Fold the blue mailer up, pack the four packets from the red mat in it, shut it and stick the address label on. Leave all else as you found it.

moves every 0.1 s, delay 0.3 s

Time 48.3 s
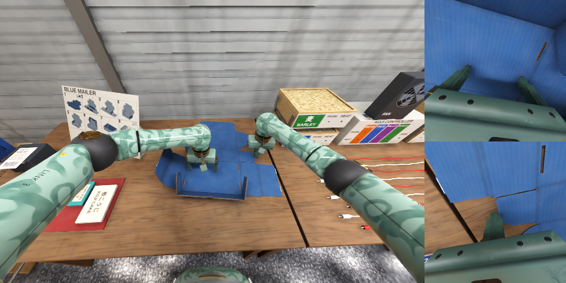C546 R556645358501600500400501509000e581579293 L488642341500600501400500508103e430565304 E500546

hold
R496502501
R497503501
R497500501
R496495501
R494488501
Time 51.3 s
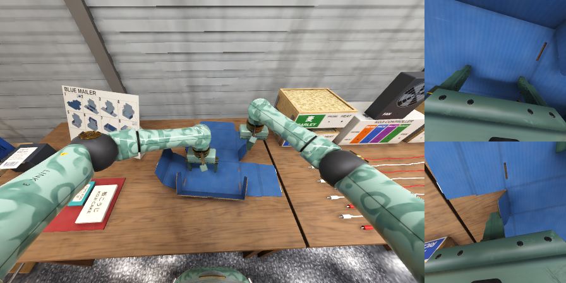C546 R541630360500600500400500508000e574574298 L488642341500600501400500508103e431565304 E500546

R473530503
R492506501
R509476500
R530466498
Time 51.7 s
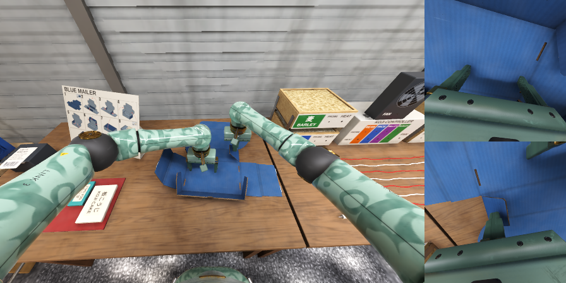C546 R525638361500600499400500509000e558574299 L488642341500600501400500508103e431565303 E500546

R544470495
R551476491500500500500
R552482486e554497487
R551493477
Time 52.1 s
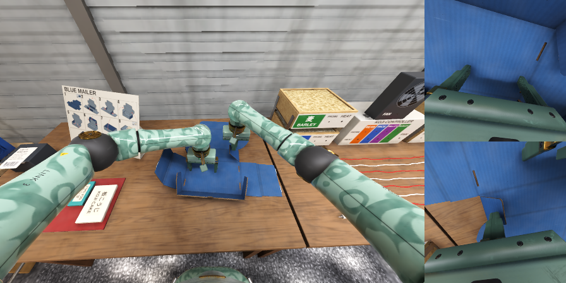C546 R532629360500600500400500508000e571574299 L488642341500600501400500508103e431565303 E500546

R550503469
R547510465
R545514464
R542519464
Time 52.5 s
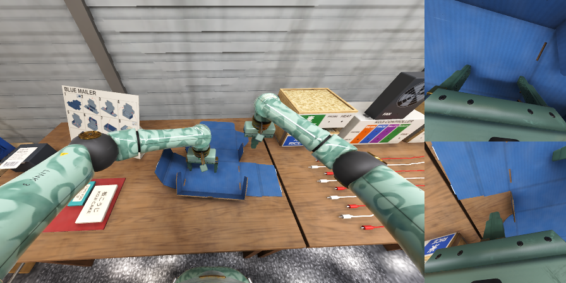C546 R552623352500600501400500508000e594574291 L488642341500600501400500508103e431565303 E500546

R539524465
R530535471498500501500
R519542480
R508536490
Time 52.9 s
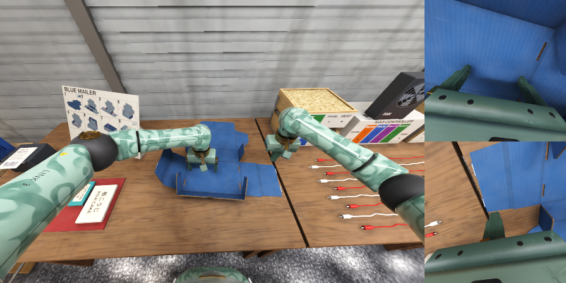C546 R571629336500600501400500508000e612577275 L488642341500600501400500508103e431565303 E500546

R500523497
R493510501
R490504501
R489504501
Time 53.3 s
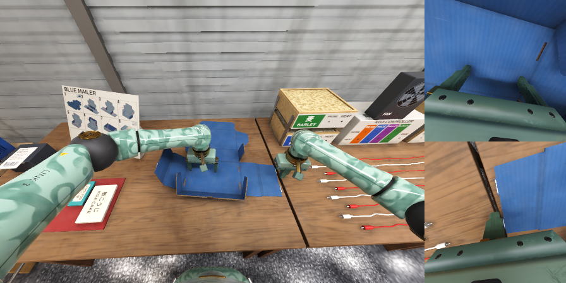C546 R577644329499600500400499508000e613581268 L488642341500600501400500508103e431565303 E500546

hold
hold
hold
R496504501
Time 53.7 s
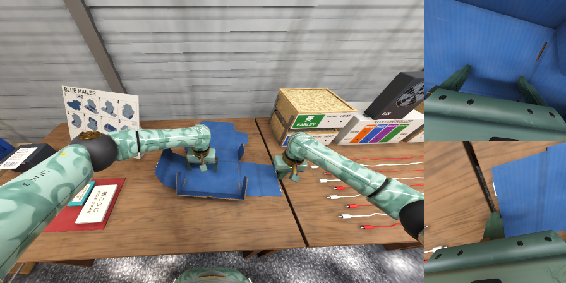C546 R576644329501600500400501508000e612582269 L488642341500600501400500508103e431565304 E500546

R497504502
R496499502
R496494502
R496487502
R494483502e501497502
R492482502
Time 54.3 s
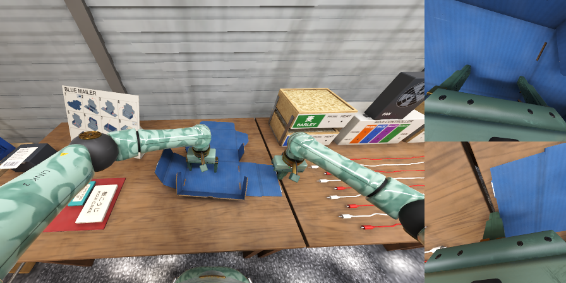C546 R575644329500600499400500508000e613581269 L488642341500600501400500508103e431565303 E500546

R490483502
R488483502501500501500
R487484502
R487486502
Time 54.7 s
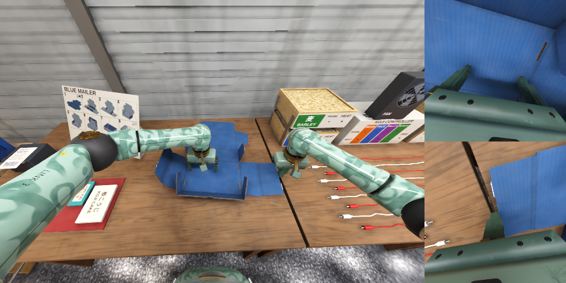C546 R574637329500600499400501509000e613579271 L488642341500600501400500508103e430565304 E500546

R490490502
R506504501
R522520499
R519534500
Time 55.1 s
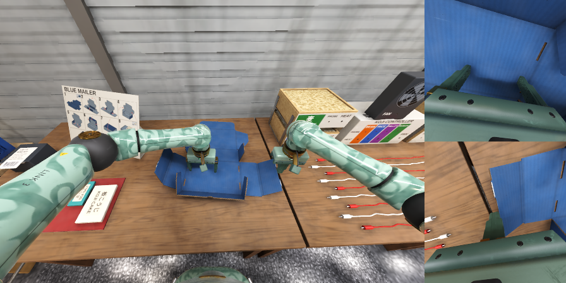C546 R570630329500600500400500509000e613577273 L488642341500600501400500508103e431565304 E500546

R508538501
R500526501
hold
hold
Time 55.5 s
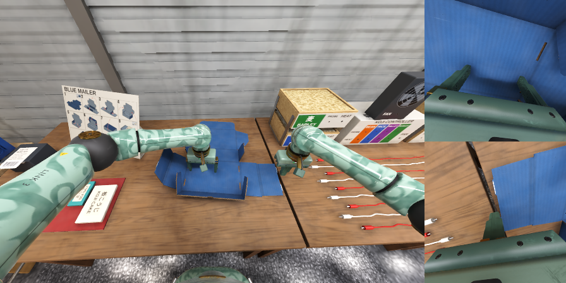C546 R576640329500600500400500509000e613581269 L488642341500600501400500508103e430565303 E500546

R497502501
R494500501
R492493501
R494485502
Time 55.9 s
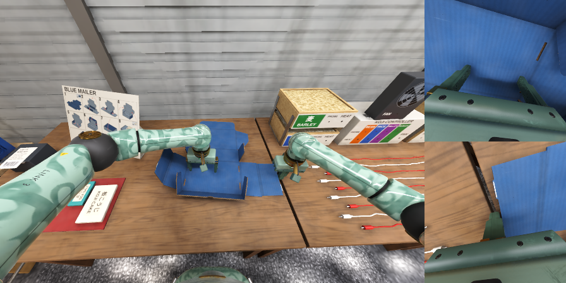C546 R577644329500600500400500509000e613582268 L488642341500600501400500508103e431565304 E500546

R492480502
R490480502
R487480502
R484482502
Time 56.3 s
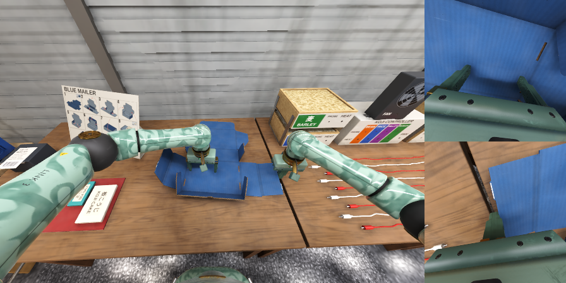C546 R574640329500600500400500509000e613580270 L488642341500600501400500508103e430565303 E500546

R480484502
R476487503
R472492503
R469498503
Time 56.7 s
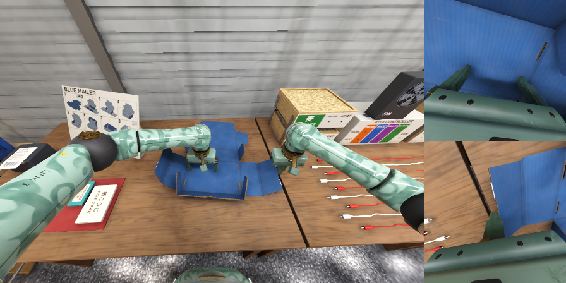C546 R569632329500600500400500509000e612578274 L488642341500600501400500508103e431565304 E500546

R467502503e479508513
R471502503
R498500500
R529497498
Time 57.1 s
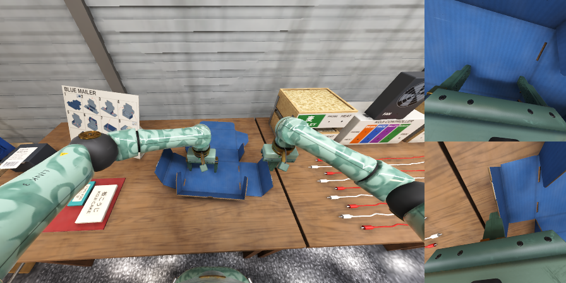C546 R558629330500600500400500509000e605579280 L488642341500600501400500508103e431565303 E500546

R547502497
R547510498
R530524499
R511533501
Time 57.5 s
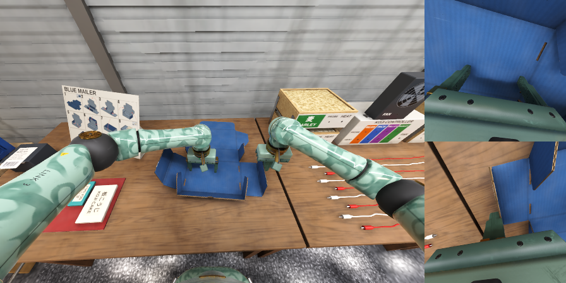C546 R561629330500600500400500509000e610578276 L488642341500600501400500508103e431565303 E500546

R501525501
hold
hold
hold
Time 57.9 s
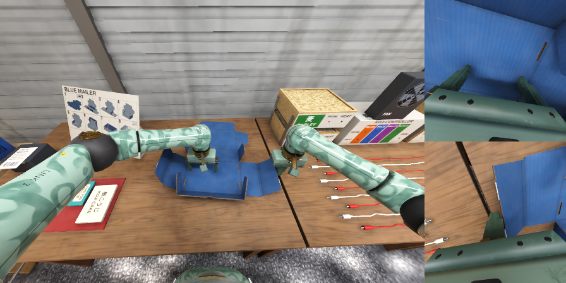C546 R572639329499600500400499509000e612581271 L488642341500600501400500508103e431565303 E500546

R484501503
R469501504e482509512
R463500504
R468498503
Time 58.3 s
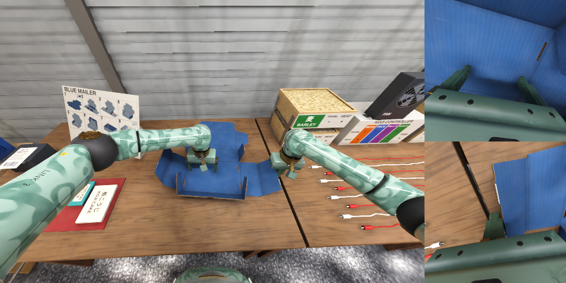C546 R571640329500600500400500509000e611582272 L488642341500600501400500508103e431565303 E500546

R478492502
R487485502
R488479501
R485475502
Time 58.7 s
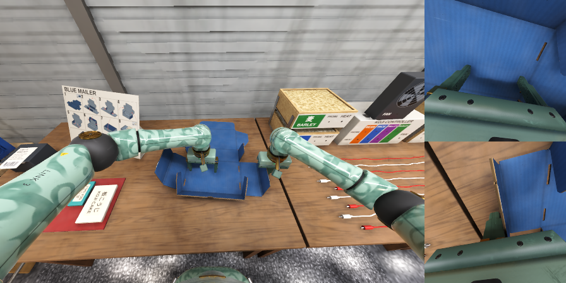C546 R557639330500600500400500509000e603584277 L488642341500600501400500508103e431565303 E500546

R479476502
R474478503
R472483503
R472488503
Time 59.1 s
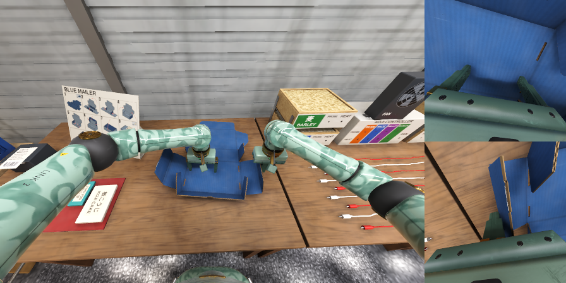C546 R552630331500600500400500509000e601579283 L488642341500600501400500508103e431565303 E500546

R471493503
R474496502e481501510
R497497501
R524498499
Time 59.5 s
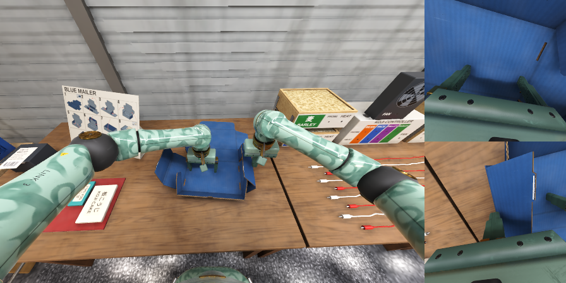C546 R541623332500600500400500509000e595576289 L488642341500600501400500508103e431565303 E500546

R542502498
R545507498500500500500
R544507498e527502477
R540504498e523501479
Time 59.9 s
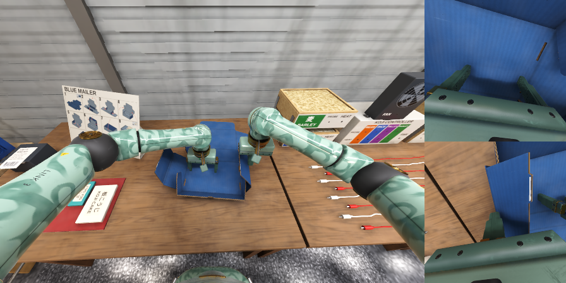C546 R543621332500600500400500509000e600576286 L488642341500600501400500508103e431565303 E500546

R525502499
hold
R500501501
hold
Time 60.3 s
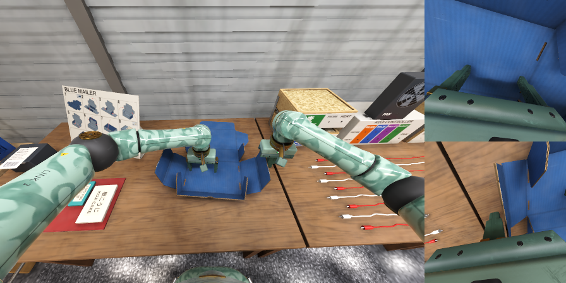C546 R561623330500600500400500509000e609576278 L488642341500600501400500508103e431565303 E500546

hold
hold
hold
R500501501
hold
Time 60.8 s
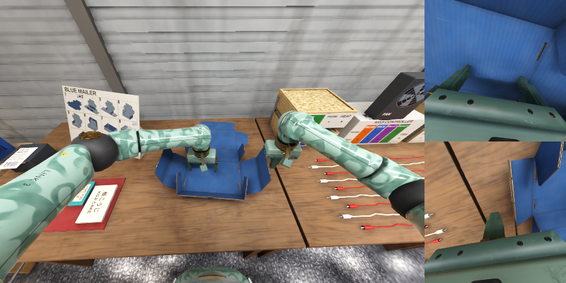C546 R562624330500600500400500509000e609576278 L488642341500600501400500508103e431565303 E500546

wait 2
R501497520499500500500
R502493539497500500512
R501491547497500500500
R500491545497499500526
R492493543498499499500
R482496539498500499523
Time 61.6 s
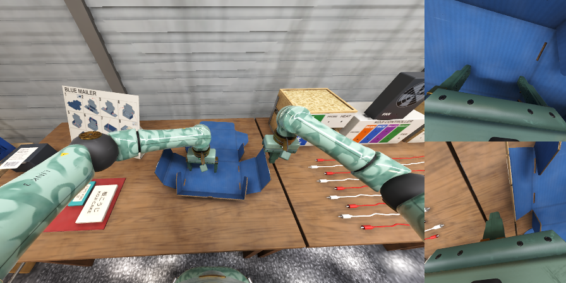C546 R562622340499600497400500509012e602574286 L488642341500600501400500508103e431565303 E500546

R469500529498500500500
R460503518498500500512
R456505512498500500500
R457508509498500500500
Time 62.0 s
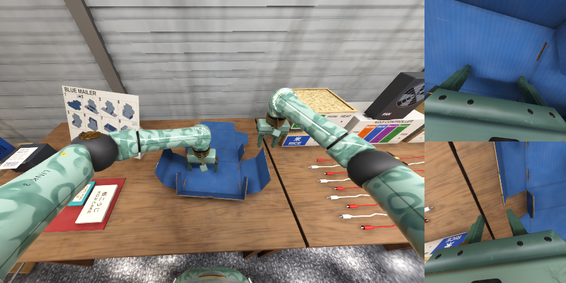C546 R557620357499600493400500508058e584569297 L488642341500600501400500508103e431565303 E500546

R471521506497499500500
R486532504496499500500
R497524502
hold
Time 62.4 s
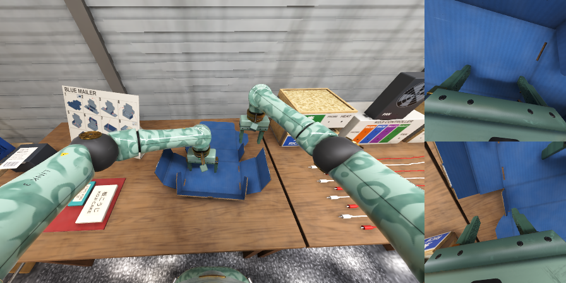C546 R540623362498599489400499508070e566567302 L488642341500600501400500508103e431565303 E500546

R501502501
hold
hold
hold
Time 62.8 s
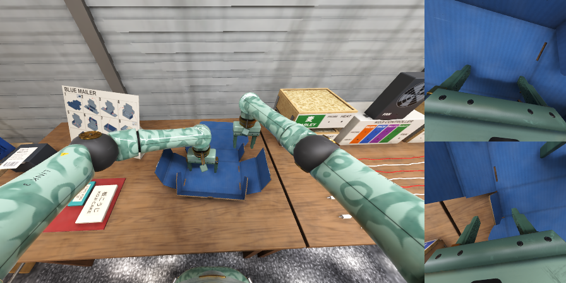C546 R538631362499599486400500507070e561567302 L488642341500600501400500508103e431565303 E500546

R497501501500500500465
R494502501500500500460
R493503502500500500460
R494503502500500500466
R496502501
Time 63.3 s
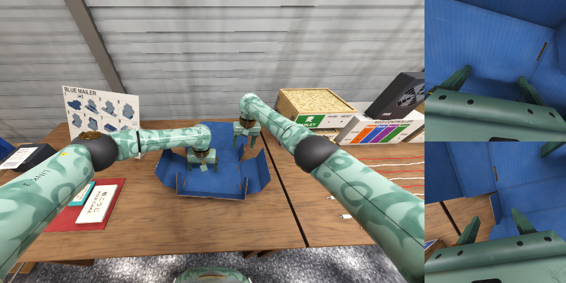C546 R537631362499599486400500508050e560567302 L488642341500600501400500508103e431565303 E500546

R500501500500500499500
R502500498502500499500
R501497495506499499500
R501495488511499499500
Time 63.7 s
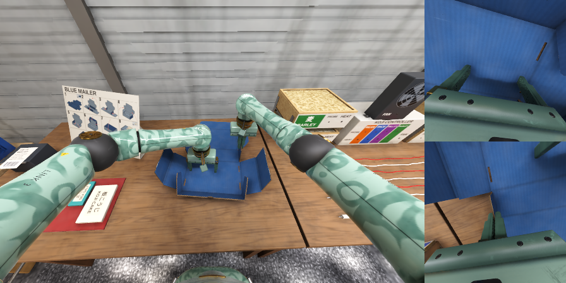C546 R535632362498599487400499508002e558567303 L489642341500600501400500508103e431565303 E500546

R500494481515499499500
R499496475516499499500
R498498472516498499500e536522478
R496502471516498499500
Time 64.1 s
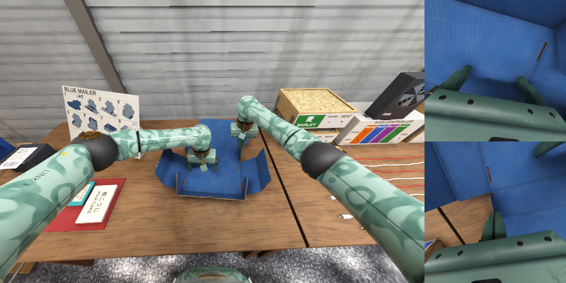C546 R535630359500600501400499509002e575575297 L488642340500600501400500508103e431565303 E500546

R496507472516498499500
R496512472515497499500
R496517473515497499500
R496522476513498499500
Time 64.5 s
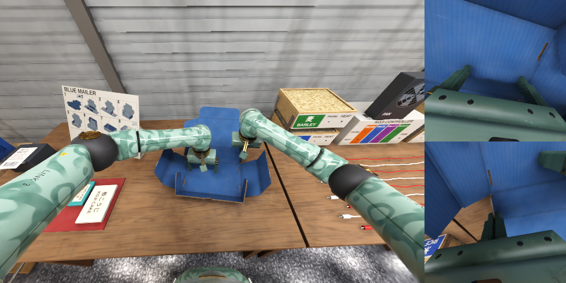C546 R535627350503595531401500510003e589583288 L488642340500600500400500509104e431565303 E500546

R496524480511498499500
R497521488505498499500
R498517496
hold
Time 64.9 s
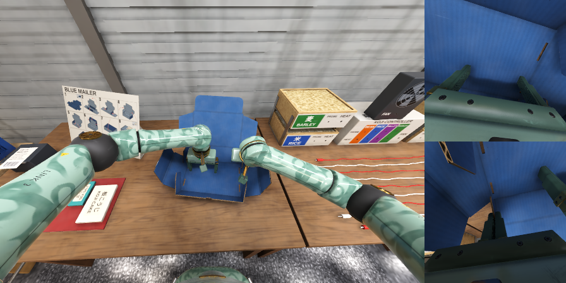C546 R534629341505583556400499510003e595591279 L488642341500600501400500509104e431565304 E500546

hold
L498497501
L497483501
L497472500
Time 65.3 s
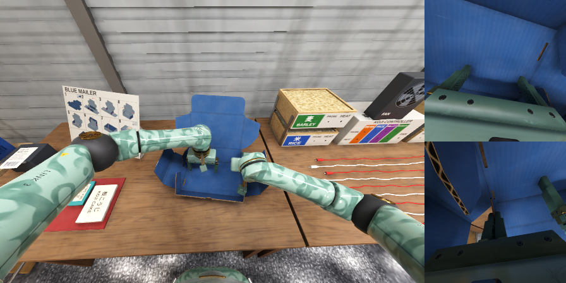C546 R534631339506580560400500509002e595592277 L488642341500600501400500509104e431565304 E500546

L496472497500501500500
L497474496500511500500
L497475497500521500503
L496476496500529501500
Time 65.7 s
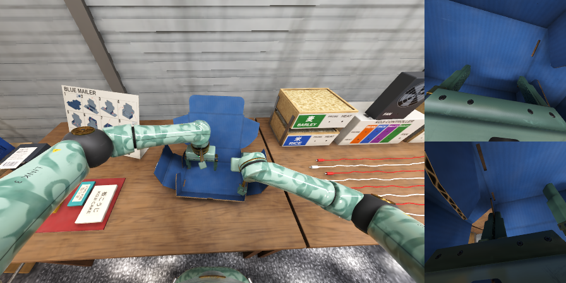C546 R533631339505580560400500509002e595592277 L488634340500600501400500508104e427559305 E500546

L496476496500532501500
L495476496501534501500
L494476496501533501500
L490479493500533501500
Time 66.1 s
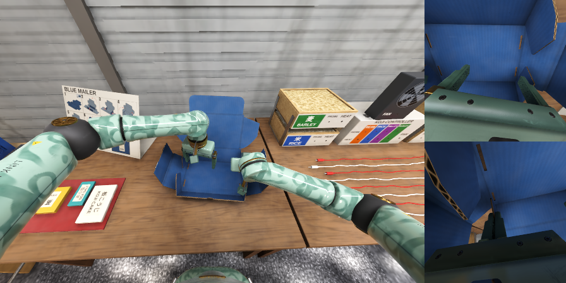C546 R533631339505580560400500508002e595592277 L486623337500600502409499541107e423554305 E500546

L486483492500533501500
L481489491501533501500
L478495491501534501500
L476500491500534501500
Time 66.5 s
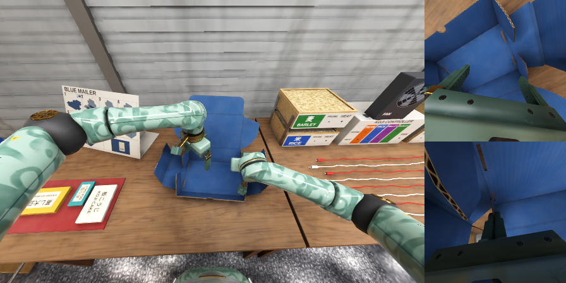C546 R533631339505580560400500508002e595592277 L482613335500600504440497580107e416551304 E500546

L476504492500532501503
L479511495500528500500
L483515499500522500500
L490511500500512501500
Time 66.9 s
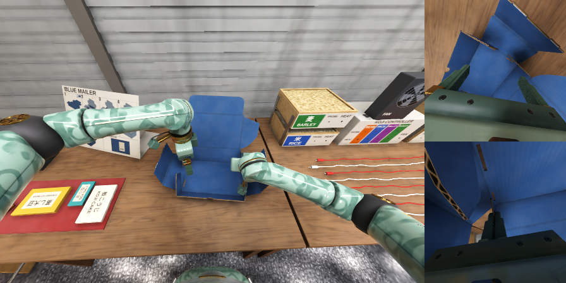C546 R533631339505580560400500508002e595592277 L473610330500600505485495599107e405553299 E500546

hold
L500501501
hold
hold
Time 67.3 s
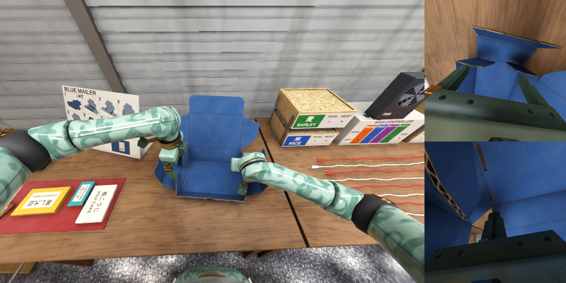C546 R533631339505580560400500509002e595592277 L467615329501600506512494599110e401556296 E500546

hold
L501508499499498500500
L500514498498496500500
L500514499
L500510502
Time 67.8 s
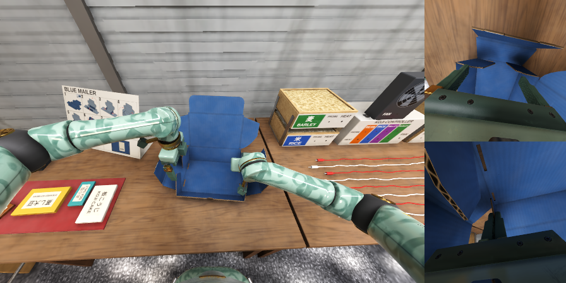C546 R533631339505580560400500508002e595592277 L467615329501600505511494599110e401557296 E500546

L501507513502500500500
L502506523503500500500
L502510518499500500500
L501512509495500500500
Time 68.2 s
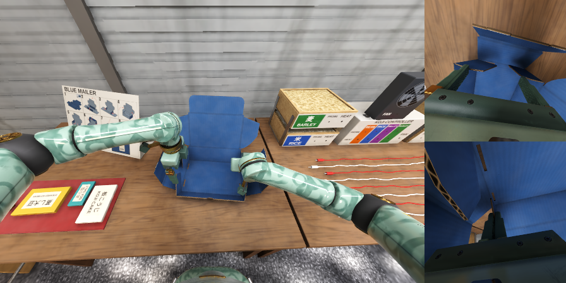C546 R533631339505580560400500508002e595592277 L467620329501600504508496600110e402559296 E500546

L500510502495500500500
R500510500496499500520
R500508500
R501498502498500500524
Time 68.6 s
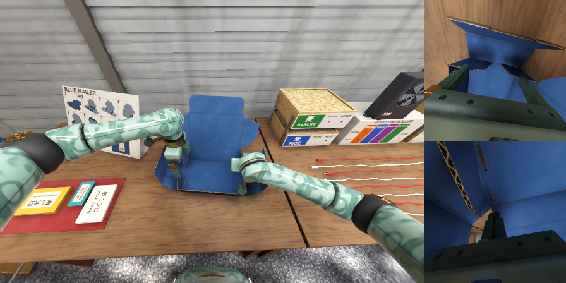C546 R533631339505580560400500508002e595592277 L467621335501600500508500600109e406560298 E500546

R503483498
R505471495498500500508
R506464490491500501500e505485510
R506461487484500501507e503478518
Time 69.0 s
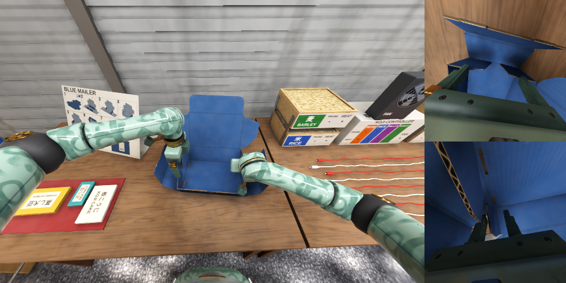C546 R533632338505582558400500508044e595591277 L467621335501600502508498600110e406560297 E500546

R509462485481500501500e505472520
R516465485480500501507
R528476487480500500500
R538488490479500500504
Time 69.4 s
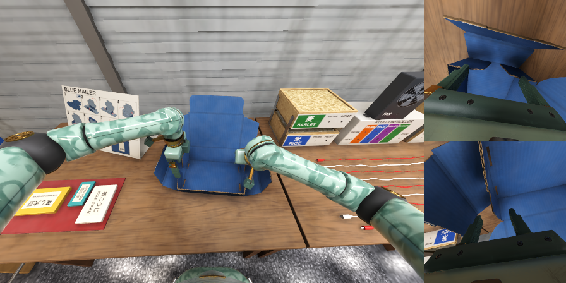C546 R536616334503589545400499508059e598583283 L467621336501600502508498600110e406560298 E500546

R543496493479501501500
R545500494480501501500e522485489
R544505494486500501500
R540512495492500500500
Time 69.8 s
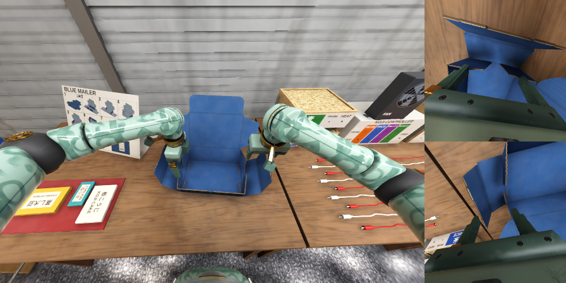C546 R548607328501598517400500508070e607571283 L467621335501600502508498600110e406560298 E500546

R527525497
R512534499
R502525500
hold
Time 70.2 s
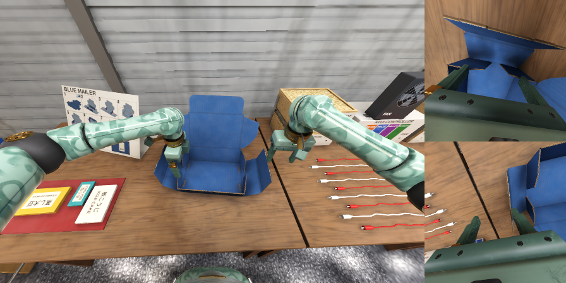C546 R566610326500600500400500508070e615571275 L467621336501600502508498600110e405560298 E500546

hold
R500500501
hold
R497500501
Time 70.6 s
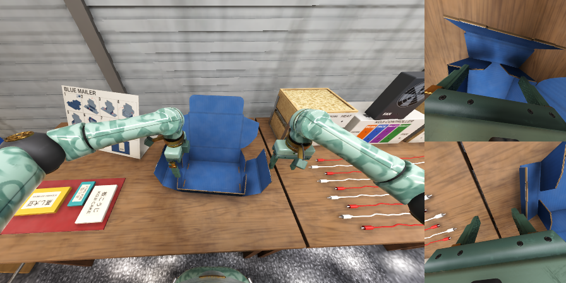C546 R567618325500600500400500508070e614574273 L467621335501600502508498600110e406560298 E500546

R481498502e488505510
R464496503
R458495504 L500510498
R461495504 L501511498498500500486
R466499503 L502512498
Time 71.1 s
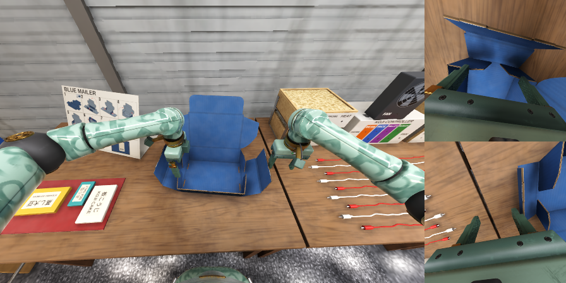C546 R562618326500600500400500508070e609575278 L467621336501600502508498600110e405560298 E500546

R471503502 L502514497497500500474
R478504502 L502513498
R485505501e488507504 L502511499498500500488
R489505501 L502513499
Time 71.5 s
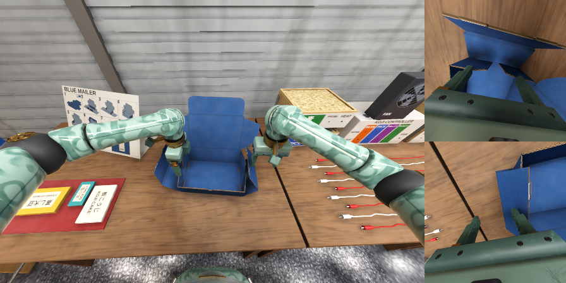C546 R546617327500600500400500508069e601575286 L468622335501600502508498600082e406560298 E500546

R491505501 L502511499498501500488
R493505502
R495504501 L500507500499500500500
R497503501
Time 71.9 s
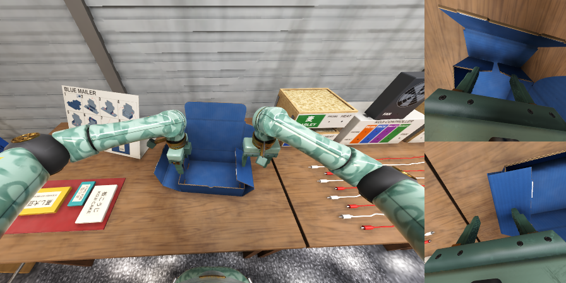C546 R540618328500600500400500508070e596577288 L469624335500600501508499600056e407561298 E500546

hold
R500501501
hold
R499502501
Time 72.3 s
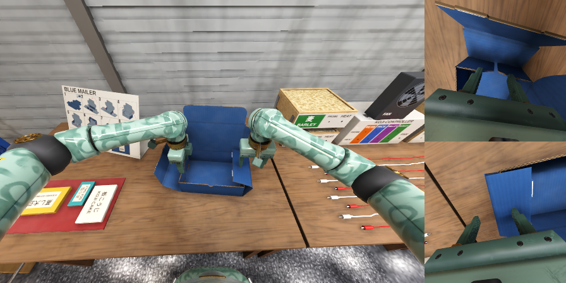C546 R538620328500600500400500508070e595578288 L469624335501600501508499600054e407561298 E500546

R491507502
R482514503
R482516503
R486515503
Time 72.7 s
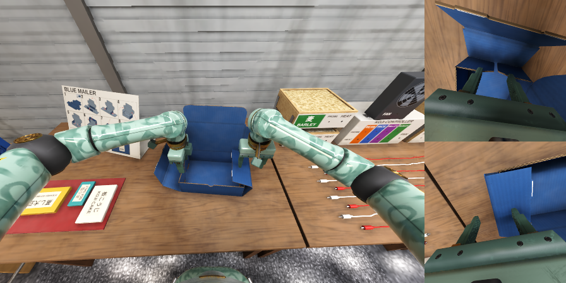C546 R537621328500600500400500508070e593578288 L469624335501600501508499600054e407562298 E500546

R485511502
R482508502501500500494e484509501
R490511501
R501517501500500500487
